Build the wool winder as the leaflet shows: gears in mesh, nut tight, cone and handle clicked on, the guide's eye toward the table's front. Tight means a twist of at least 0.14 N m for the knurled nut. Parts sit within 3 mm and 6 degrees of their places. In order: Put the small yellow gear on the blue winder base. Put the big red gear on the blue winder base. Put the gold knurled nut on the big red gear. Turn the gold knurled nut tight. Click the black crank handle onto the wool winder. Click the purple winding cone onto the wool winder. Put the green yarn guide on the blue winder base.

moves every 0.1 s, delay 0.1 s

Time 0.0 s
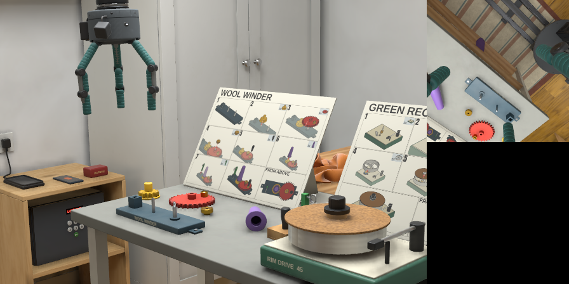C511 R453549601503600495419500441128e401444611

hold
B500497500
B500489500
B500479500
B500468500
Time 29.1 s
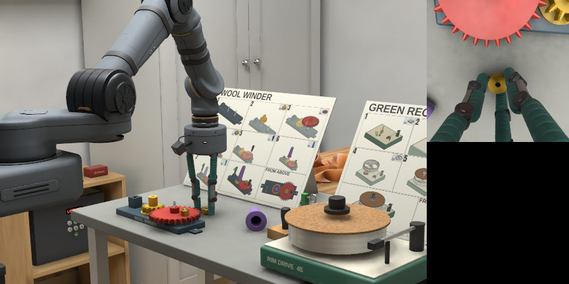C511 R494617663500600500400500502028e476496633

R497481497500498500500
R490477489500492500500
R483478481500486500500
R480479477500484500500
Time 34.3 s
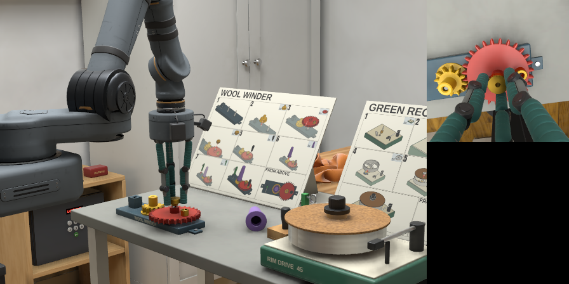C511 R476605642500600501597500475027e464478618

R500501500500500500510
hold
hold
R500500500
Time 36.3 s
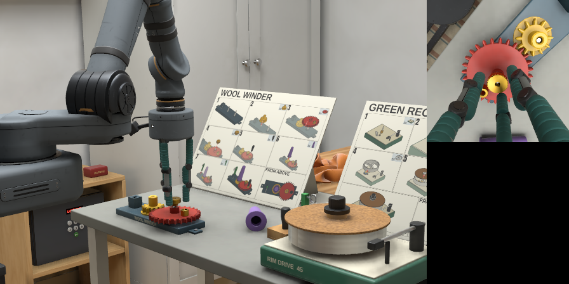C511 R476605642500600500431500572038e463480614

R500500500500445500500
R500500500500445500500
R500500500500445500500
R500500500500445500500
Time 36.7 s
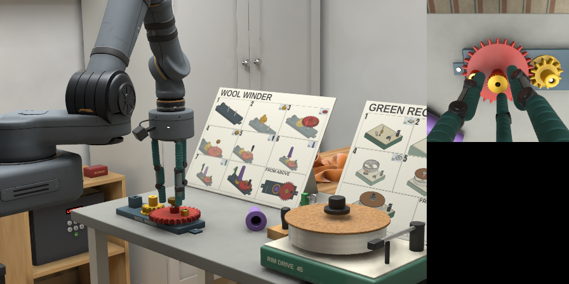C511 R476605642500600501401500489038e464480614

R500500500500445500500
R500500500500445500500
R500500500500445500500
R500500500500445499500
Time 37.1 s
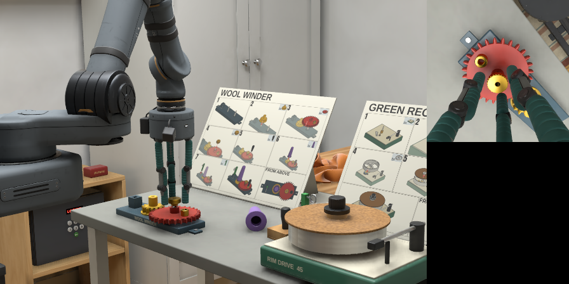C511 R476604642500600501441500419038e464480613

R500500500500446499500
R500500500500445500500
R500500500500445500500
R500500500500445500500
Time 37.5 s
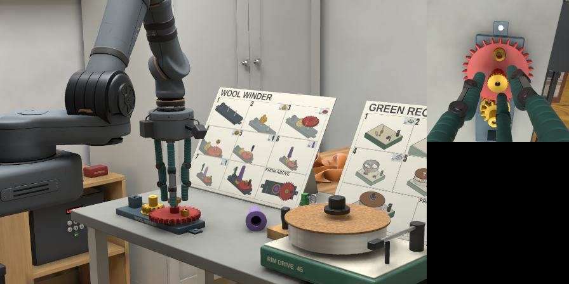C511 R476604642500600501509500400038e463480613

R500500500500449500500
R500500500500468500500
hold
hold
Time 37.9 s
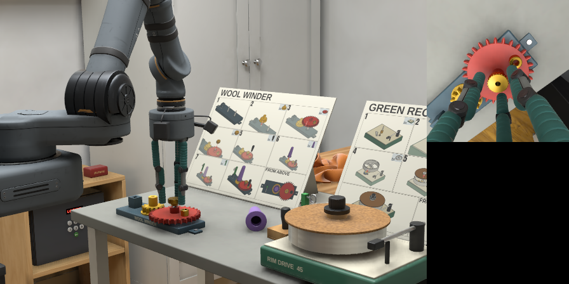C511 R476605642500600500570500428038e464480613

R500500500500500500487
hold
hold
hold
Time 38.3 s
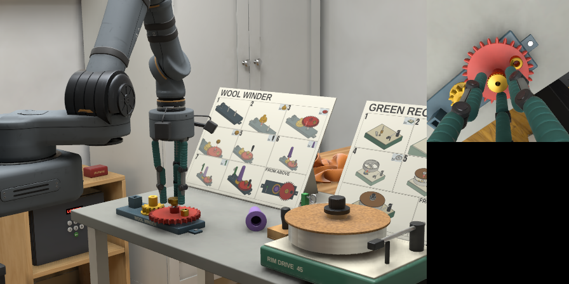C511 R476604642500600500571500429029e464480613

hold
hold
R500500500500504500496
R500500500500523500500
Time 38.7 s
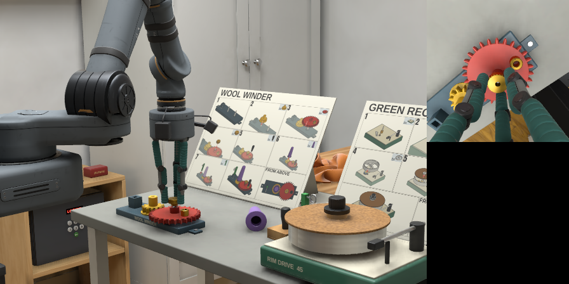C511 R476605642500600500569500428028e464480613

R500500500500543500500
R500500500500553500500e500501499
R500500500500555500500
R500500500500555500500
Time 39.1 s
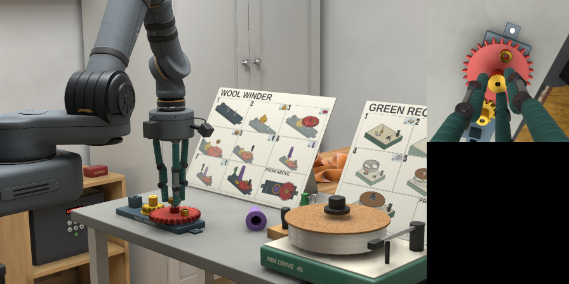C511 R476605642500600500515500401028e464480613

R500500500500555500500
R500500500500555500500
R500500500500555501500
R500500500500555501500
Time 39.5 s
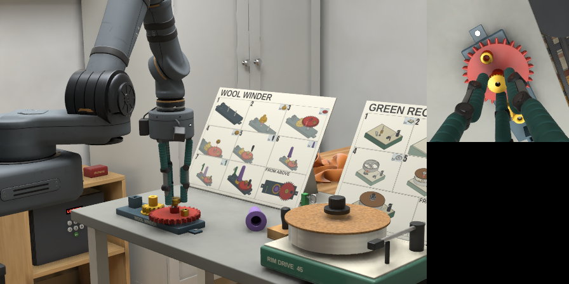C511 R476605642500600500438501422028e463480613

R500500500500555500500
R500500500500555500500
R500500500500555501500e501501499
R500500500500555501500
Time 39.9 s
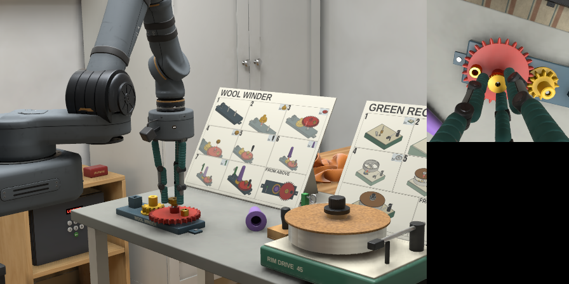C511 R476605642500600500400500502028e464480614

R500500500500555500500
R500500500500555500500
R500500500500555500500
R500500500500555500500
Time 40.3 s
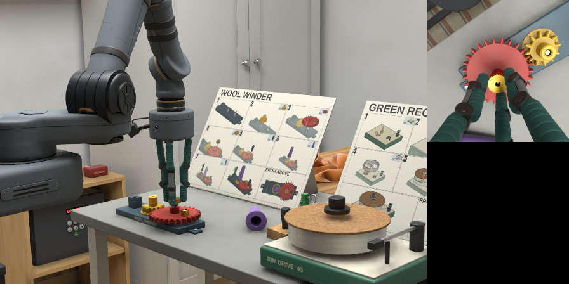C511 R476605642500600500427500568028e464480615

R500500500500555500500
R500500500500555500500
R500500500500555500500
R500500500500555500500e500501498
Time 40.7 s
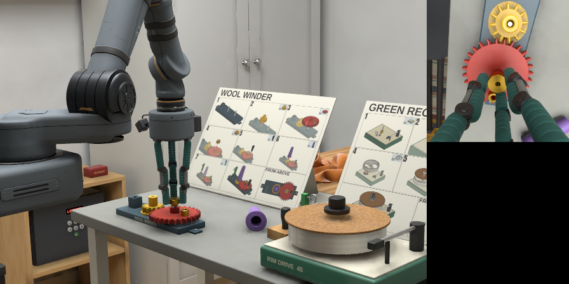C511 R476605642500600500510500599028e464479616

R500500500500555500500
R500500500501555500500
R500500500500555500500
R500500500500555500500
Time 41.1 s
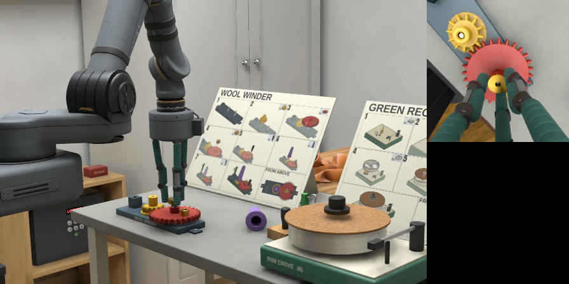C511 R476605642500600500573499568028e464479616

R500500500500555500500
R500500500500555500500
R500500500500551500500
R500500500500532501500
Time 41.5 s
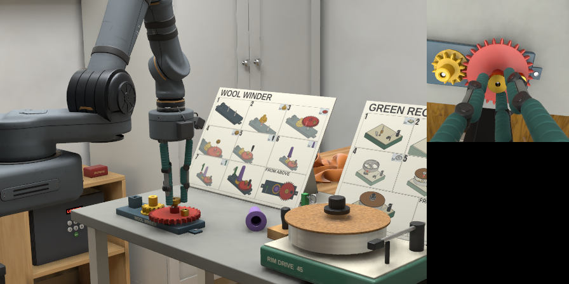C511 R476605642500600500599500485028e464478617

R500500500500512501500
R500500500500502500500
hold
hold
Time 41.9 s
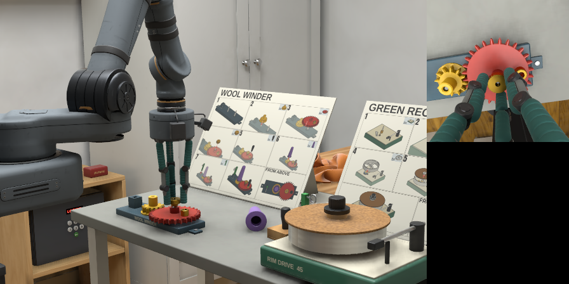C511 R476605642500600500597500475028e464478617

R500500500500500500510
hold
hold
hold
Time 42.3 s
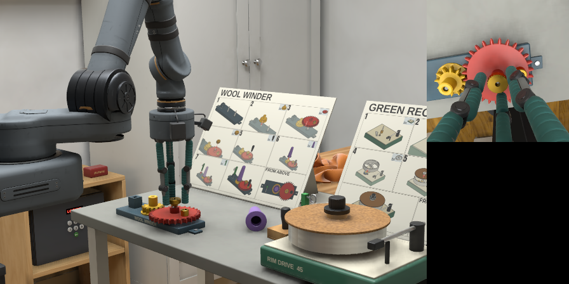C511 R476605642500600500597500475038e464478617

R500500500500496500500
R500500500500477500500
R500500500500457500500
R500500500500447500500
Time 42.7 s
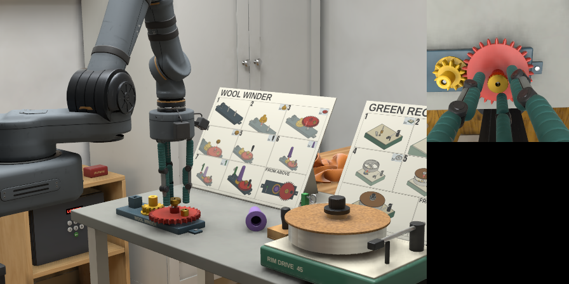C511 R476605642500600500600500498038e464478617

R500500500500445500500
R500500500500445500500
R500500500501445500500
R500500500501445500500
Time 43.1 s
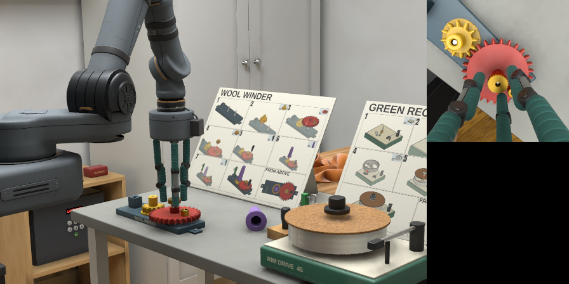C511 R476605642500600500570500571038e464479617

R500500500500445500500
R500500500500445500500
R500500500500445500500
R500500499500445500500
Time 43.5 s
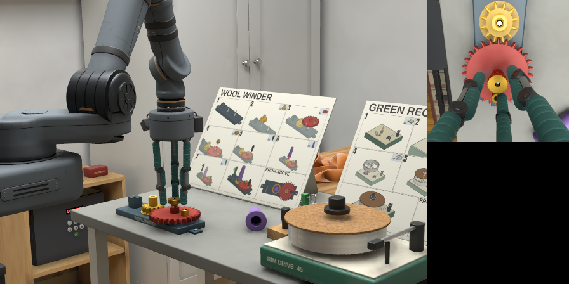C511 R476605642500600500485500599038e464479615

R500500500500446500500
R500500501500446500500
R500500500500445500500
R500500500500445500500
